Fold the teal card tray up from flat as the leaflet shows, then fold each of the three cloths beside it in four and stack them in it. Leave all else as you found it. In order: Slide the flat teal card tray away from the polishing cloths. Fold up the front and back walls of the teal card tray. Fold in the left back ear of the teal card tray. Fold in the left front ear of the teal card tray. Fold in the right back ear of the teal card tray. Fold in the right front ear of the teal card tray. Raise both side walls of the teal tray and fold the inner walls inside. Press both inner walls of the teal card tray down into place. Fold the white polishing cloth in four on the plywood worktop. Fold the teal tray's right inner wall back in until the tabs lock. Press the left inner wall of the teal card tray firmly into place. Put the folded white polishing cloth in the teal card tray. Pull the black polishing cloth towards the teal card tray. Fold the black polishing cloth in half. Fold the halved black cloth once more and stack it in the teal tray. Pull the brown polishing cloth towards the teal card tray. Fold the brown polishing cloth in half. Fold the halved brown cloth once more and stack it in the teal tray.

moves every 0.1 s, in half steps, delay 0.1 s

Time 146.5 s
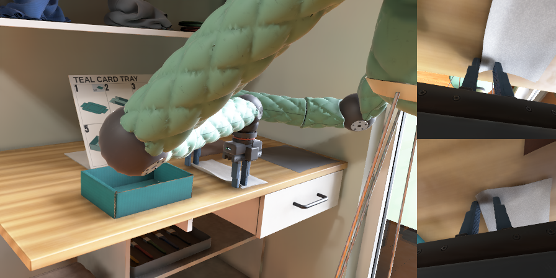C515 R495605565500600500575500566024e621550559 L531605524500600500575500566024e476545411

R491486491 L491486491
R492482489 L491484491
R494478490 L494480490
R493476492 L494478490
R495476493 L495476493
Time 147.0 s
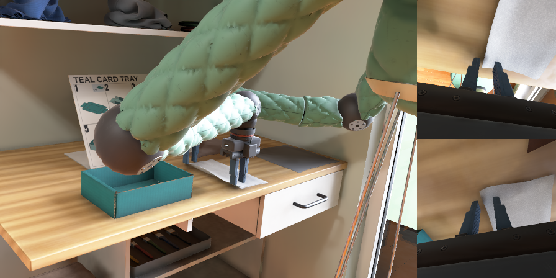C515 R493602563500600500575500566024e619550559 L529602523500600500575500566024e474544409

R497476494 L496476495
R499476497 L499478497
R499478497 L502480496e492490507
R499484497 L502484496
R499488497 L501488498
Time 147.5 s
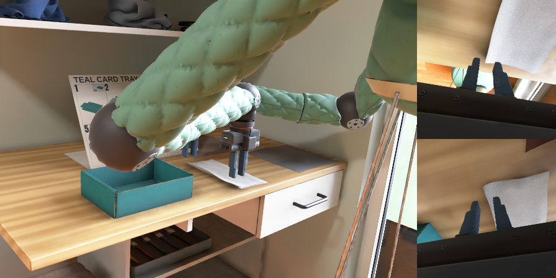C515 R492596562500600500575500566024e618549560 L528596522500600500575500566024e472542409

R501492498
hold
L499496497
hold
R502496496500498500500 L499498497502502501500
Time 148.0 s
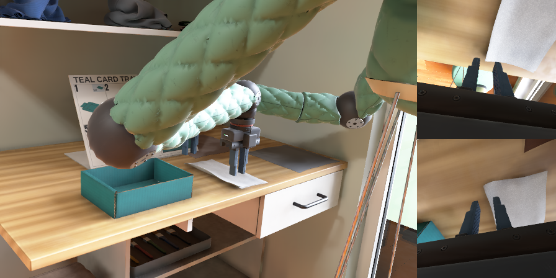C515 R492595562500600500575500566024e618549560 L528595522500600500575500566024e472541409

R506496501502492501500 L499498497502506501500
R513496509502486501503 L496496498502512501503
R519494515501480503500 L494494499503520499500
R525492520501474503504e520480527 L490494501503528499504
R530494521503470504500e525478529 L487492502504532502500
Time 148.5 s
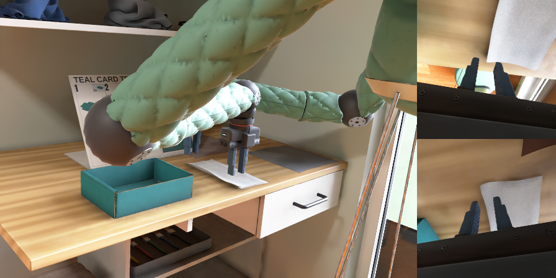C515 R495595565499600501567500575028e623546564 L527595522500600501582499557028e469539409

R532494520503468504500 L487494502504534502500
R532496517501468503500 L486494504504534502500
R530492516501466503504 L488496505504534500503
R530494512503466504500 L487496507504534500500
R531496510503466504500 L487496507504534502500
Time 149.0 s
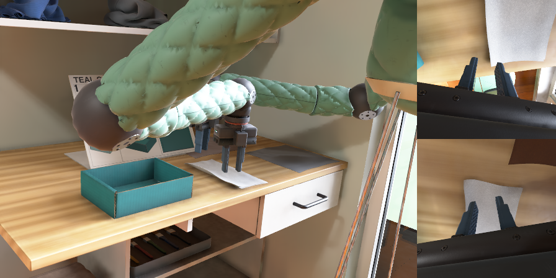C515 R502594570496600501544500590032e631542570 L524594524500600504595499532031e465534410

R530496507503468504500 L488496509504534502500
R528496506501468503504 L486496509504534502504e482474513
R527496501501466503500 L485496510504536500500
R527496501501466503500 L485496510504536500500
R527498496500466504500 L486496513504534500500
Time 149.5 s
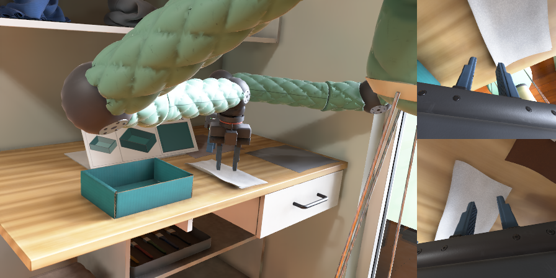C515 R510594572492600501515500599036e641538575 L520594526500600507600500501035e460528412

R528498495500466504503 L487498511503534499504
R529498493498466504500 L487498516504534497500
R501496498500500500500 L502498496500496500500
R499500497
hold
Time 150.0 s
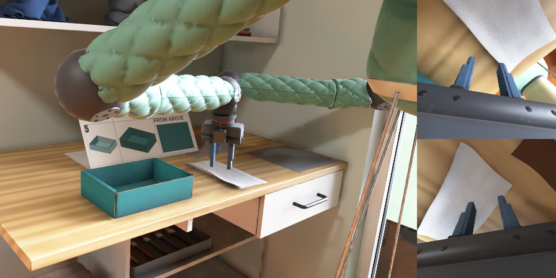C515 R514594571490599500498500600039e646536577 L518594529503600509598499482039e459525413

hold
R499496497500500500503
hold
Re488522480
Re489546458
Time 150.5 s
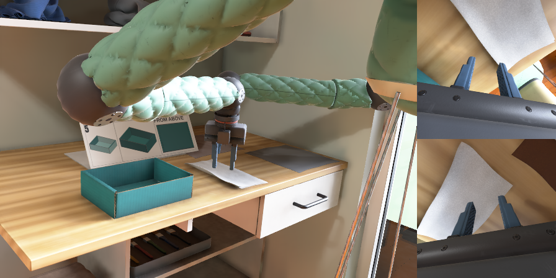C515 R514594572490599500497500600042e646536577 L518594529502600509599499483039e459525413

Re487560443
Re484562437
Re482560436
Re478558431
Re475556429
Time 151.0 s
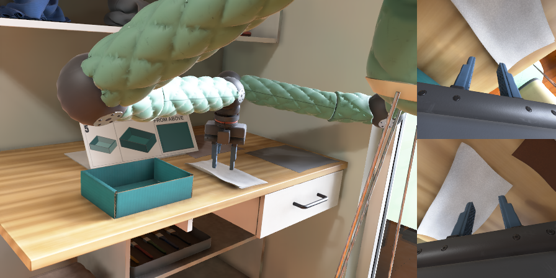C515 R513593571490599499497501600042e645549564 L518594529502600509599499483039e459525412

Re472550430
Re468550428
Re466546429
Re462542427
Re459538425
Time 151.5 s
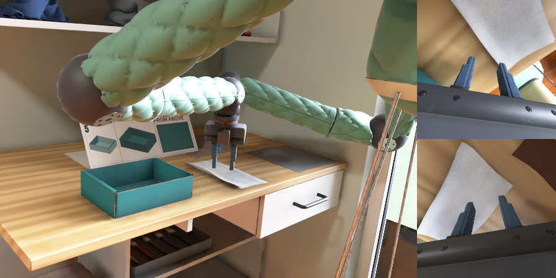C515 R514594572490599499498501600042e641563545 L518594529502600509599499483039e459525413

Re457534424
Re459526437
hold
hold
hold
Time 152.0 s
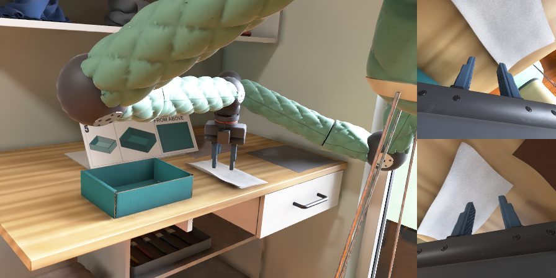C515 R513594571490599499498501600042e634571528 L518594528502600509599499483039e459525413

R508498502502494501497 L499496502500506500500
R515496501502488501500 L495496504502512501500
R522496501499484502500 L491496509503518499500
R523498499499478502503 L491498513503524499503
R529500497499474502500 L489500517503528499500
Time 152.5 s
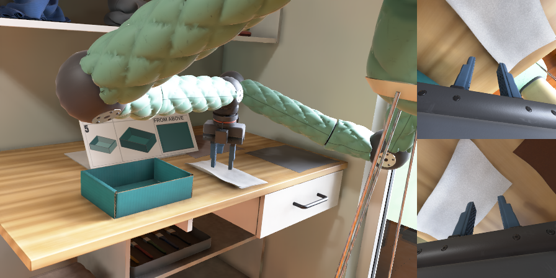C515 R516594572489599499490500600039e637571530 L517594530503599510597499476039e458524413

R527500492499472502500 L490500518503528499500
R528500490499472502500e525496513 L490500519504528497500
R525500486500472504500 L493500521504530497500
R526502482498472504500 L492502523504530500500
R525502479499472502503 L494500524504530500503
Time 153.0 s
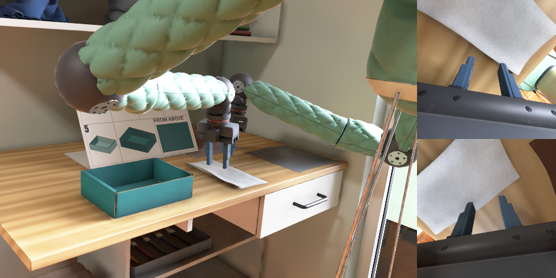C515 R523594570488599496466500594042e647569534 L514594535507599511587499451042e457520417

R524502477499470502500 L494502524503530499500e500484530
R524504477501470503500 L493506526503528499500e502486530
R515510472499474502500 L497510526503526499500
R508516468500478500500 L503514524501522498500
R504516468500484500500 L502514522500518500500
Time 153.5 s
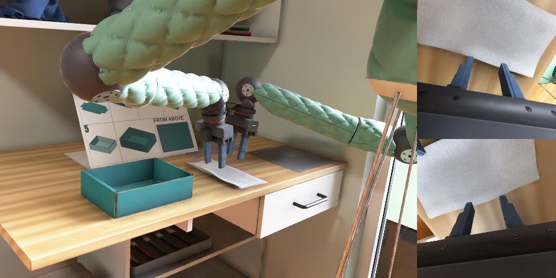C515 R529597564488599491441500581045e656567537 L513597543511599511570500429045e457517425

R502512476500488500500 L503512515500512500500
R500504487 L503504506
L502500501502502501500
hold
hold
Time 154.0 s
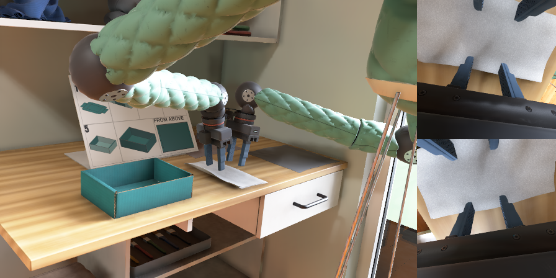C515 R529600560488599491435500576045e657567536 L513599547512599510564500423045e458517427

R501504498 L500504496
R501512498 L500512496
R502518496 L502520496
R502520496 L501520498500498500500
R501518498499500502500 L501518498
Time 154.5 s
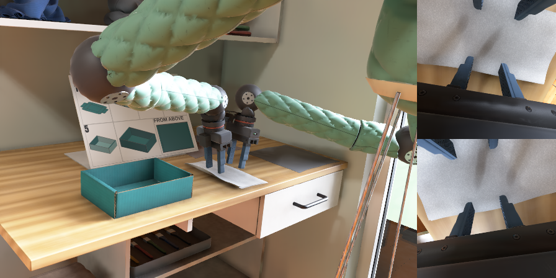C515 R529602560488599490436500576045e657568536 L513602546512599510564500423045e459519427

R501512498 L501512498
R501506498
L499500497
hold
hold
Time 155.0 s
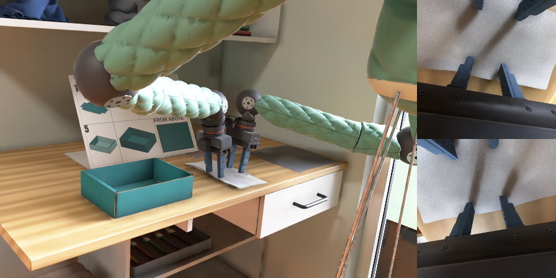C515 R530605560488599490435500576045e658568535 L513605547511599510565501424045e460520427

hold
L502500496
R499500497500500500490 L502500496498500499490
R499500497500500500490 L500500496498500499490
R501500498500500500490 L499500497500500500490
L502500496501500498495
R501500498500500500504 L501498498501500498503
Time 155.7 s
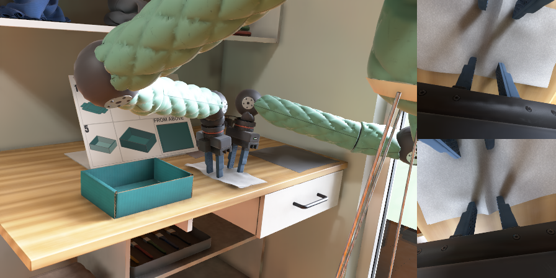C515 R529605560488599489435500576036e658568535 L513605546512599510565500424037e460520427

L501498498500500500500
R501500498500500500490 L501498498500500500492
R501500498500500500490
R500500496503500499490
hold
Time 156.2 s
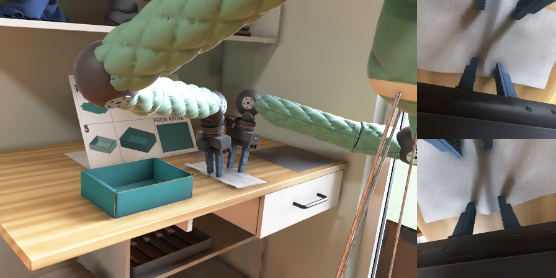C515 R529605560488599489435500576031e658568535 L513605547512599510565500424030e460520427

R501500498500500500503
R501500498500500500497 L500498496500500500495
hold
hold
hold
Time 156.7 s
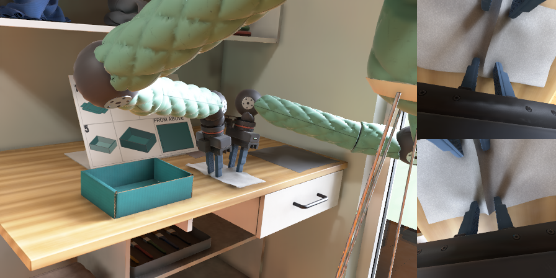C515 R530605560488599490435500576027e658568536 L513605546512599510565500424025e460520427

R499500497500500500492 L501498498500500500493
hold
hold
R501500498500500500494 L499498497502500501494
hold
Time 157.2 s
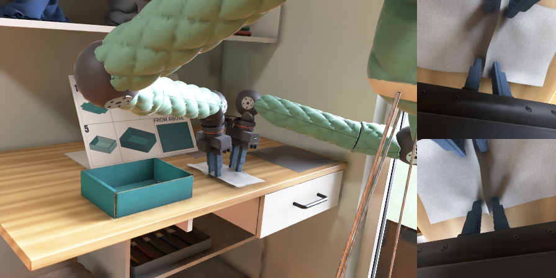C515 R529605560488599490435500576014e658568536 L513605546512599510565500424013e460520427

L501500498500500500500
hold
hold
R501500498500502500495 L499498497500500500496
hold
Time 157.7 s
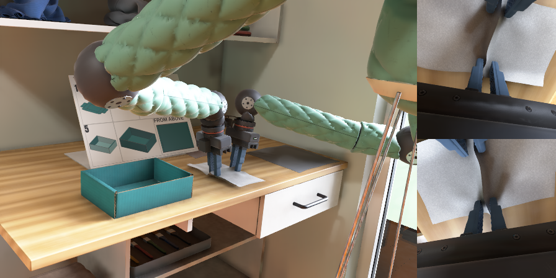C515 R529605560488599490435500576008e658568536 L513605546512599510565500424009e461520427

hold
R501500498500500500497 L502498496500500500497
hold
R502500496500500500504
R502500496502500501495
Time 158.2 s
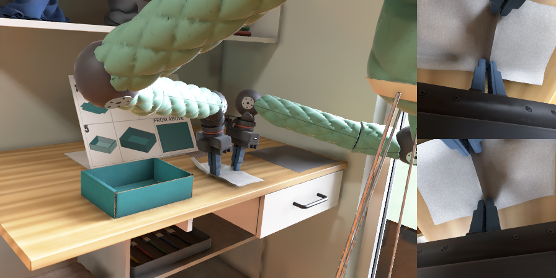C515 R529605560488599489436500577002e658568535 L513605546512599510565500424006e460520427

hold
hold
hold
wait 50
R499490497 L499490497
R499480497 L499480497
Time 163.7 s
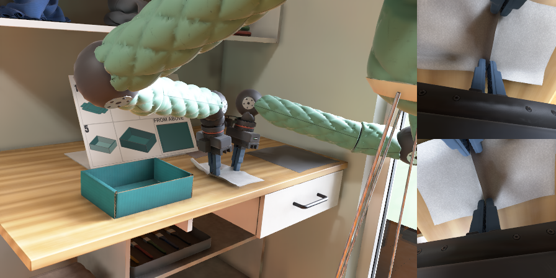C515 R530605560488599490436500577002e658568535 L514605546512599510565500424006e460520427

R501468498e484500505 L499468497
R501460498e483498507 L501460498
R502454496e481496510 L501452498
R501448498e482494513 L499448497
R501450498 L499450497
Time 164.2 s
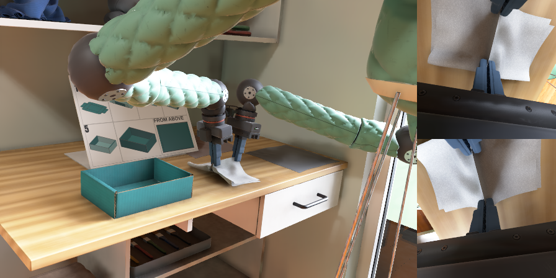C515 R530596560488599490436500577002e657567536 L513596546512599510565500424002e458517427

R501450498 L501450498e489478508
R502452496 L501452498e489476508
R501450498 L500450496
R501450498e485480535 L500450496
R501450498e491468554 L499450497
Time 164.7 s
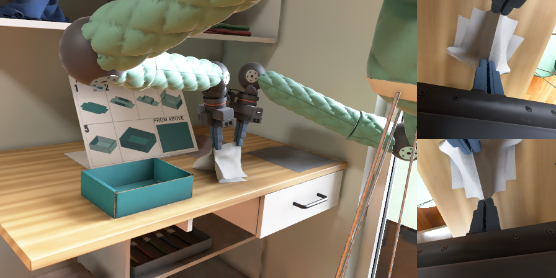C515 R530582560488599490436499577002e655565542 L513582546512599510565500424002e454510427

R501454498e496462562 L499454497
R501460498e497462560 L499460497
R501470498e497468548 L500470496
R501478498e493476535 L499478497
R500488496e491486520
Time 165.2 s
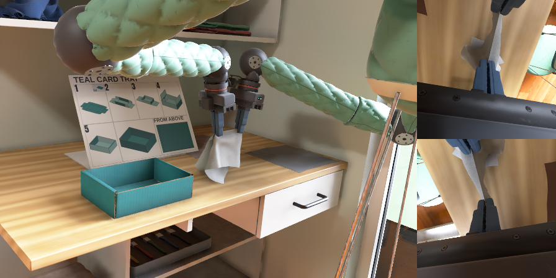C515 R530574560488599490436500577002e656557553 L513574546512599510565500424002e452507428

Re489494508
L500498496
hold
hold
R501496498
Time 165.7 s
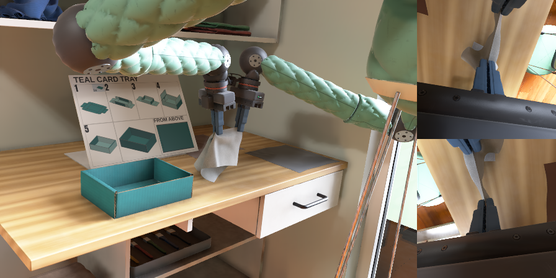C515 R530573560488599490436500577002e657556555 L513573546512599510565500424002e452506428

hold
hold
hold
hold
hold
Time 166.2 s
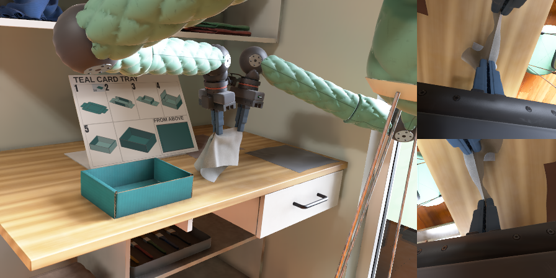C515 R530573560488599490436500577002e657555555 L513573546512599510565500424002e452506428

hold
hold
hold
hold
hold
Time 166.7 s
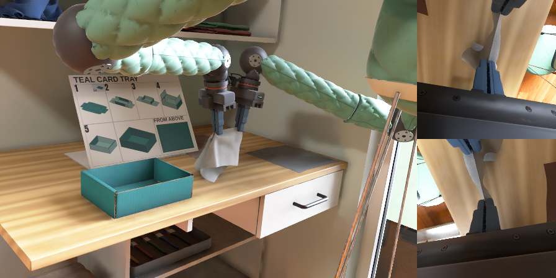C515 R530573560488599490436500577002e657555555 L513573546512599510565500424002e452506428

hold
hold
R504496500 L503496499 B500501500
R505496503 L505496503 B500503500
R506498506 L507496504 B500505500
R508498507 L506498506 B500506500
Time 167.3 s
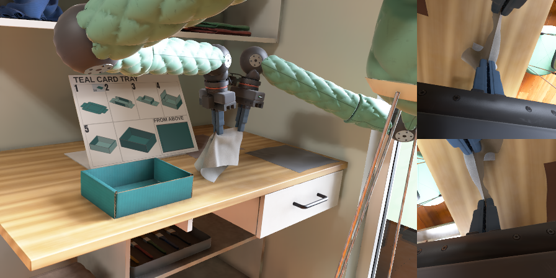C515 R530573560488599490436500577002e657555555 L514573547512599510565500424002e452506428

R511496508 L510498507 B500508500
R514496512 L512496511 B500510500
R515496515 L514496512 B500511500
R515496515 L515496515 B500512500
R516498516 L516498516 B500513500
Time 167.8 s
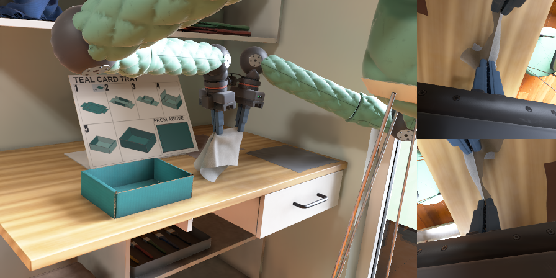C515 R530573560488599490436500577002e657554553 L513573546512599510565500424002e451507428

R519498519 L517498518 B500514500
R520496522 L521498520 B500515501
R521496520 L521496520 B500516501
R521498520 L519496519 B500516500
R523498521e509494505 L521496520 B500516500
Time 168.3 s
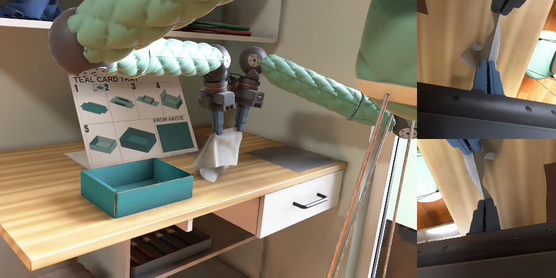C515 R529573560488599490436500576002e657551549 L513573546512599510565499424002e449508428

R523496524e509494505 L522496523 B500517500
R522496523 L522496523 B500517500
R522496523 L520496522 B500517500
R521498520 L521498520 B500516500
R521496520 L521498520 B500516500
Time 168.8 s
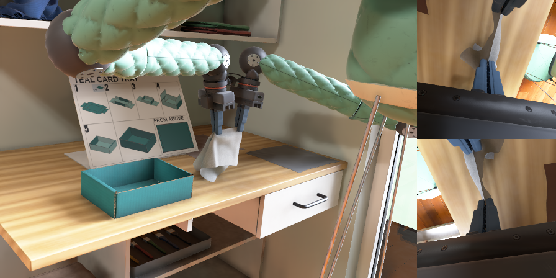C515 R529573560488599490436500576002e657549544 L513573546512599510565499424002e448508429

R521496520 L519496519 B500516500
R519496519 L519496519 B500515500
R519496519 L518496517e518496530 B500514500
R516496516 L515498515 B500512500
R515496515 L513496514 B500511500
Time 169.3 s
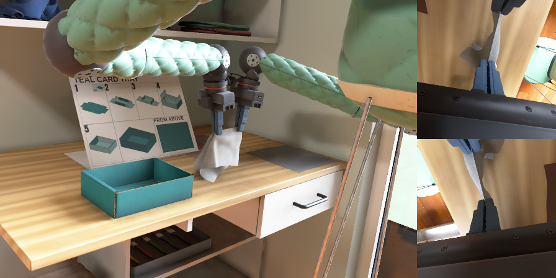C515 R529573560488599490436500576002e657546539 L513573546512599510565500424002e447508429

R514496512 L515498510 B500510500
R512496511 L511496508 B500509500
R510498507 L508496507 B500507500
R506498506 L506496506 B500505500
R505498503 L505498503 B500504500
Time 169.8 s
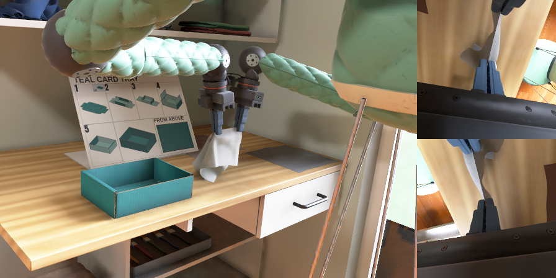C515 R529573560488599490436500576002e656544537 L513573546512599510565500424002e446508429

R504496500
hold
hold
hold
hold
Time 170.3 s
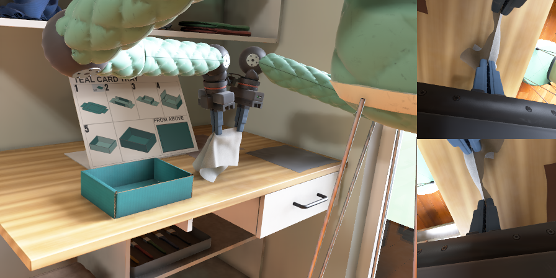C515 R529573560488599490436500576002e656544536 L513573546512599510565500424002e446508429

hold
L500496496500500500523
hold
hold
hold
hold
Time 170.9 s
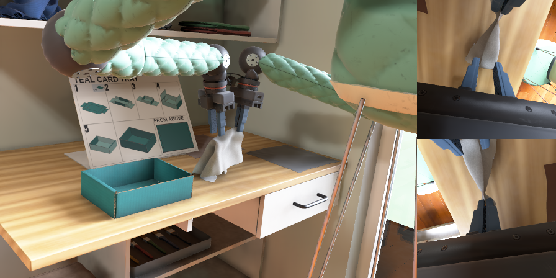C515 R529573560488599490436500576002e656544536 L513573546512599510565499424025e446508429

hold
R503496499 L501496498500500500520
R507498504
R511500508
R518500512
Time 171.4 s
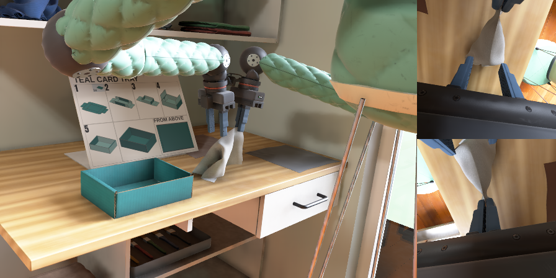C515 R530573561488599490436500576002e657544536 L513573546512599510565499424045e446508429

R523500517
R525502520
R525504520
R524508518
R524512518
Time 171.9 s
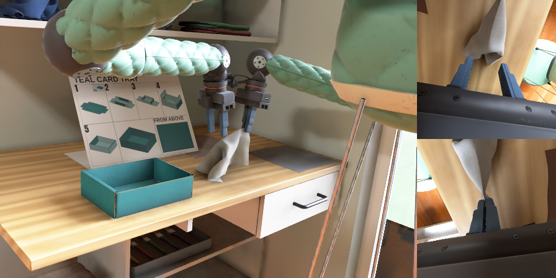C515 R536575566488599490435500576002e662541537 L513573546512599510565499424045e446508429

R523516517
R521518516
R519522515
R518524512
R517522511
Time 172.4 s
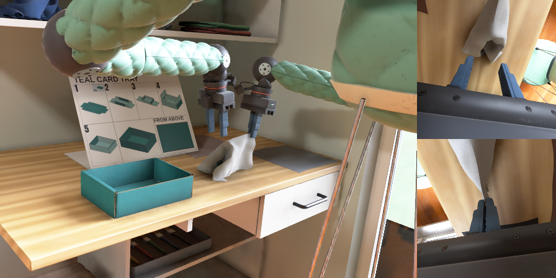C515 R542581571488599490436500576002e667539536 L513573546512599510565499424045e446508429

R517522514e501506494
R519522515
R520520513
R519518515
R521520516
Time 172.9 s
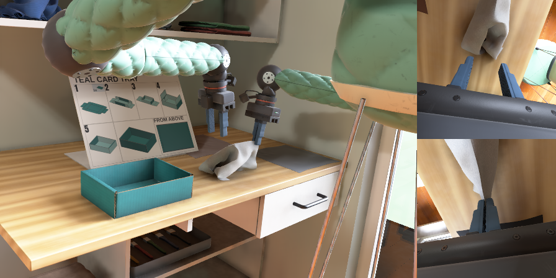C515 R546587575488599490436500576002e671539535 L513573546512599510565499424045e446508429

R521520516
R519518515
R517516511
R513512509
R511508506
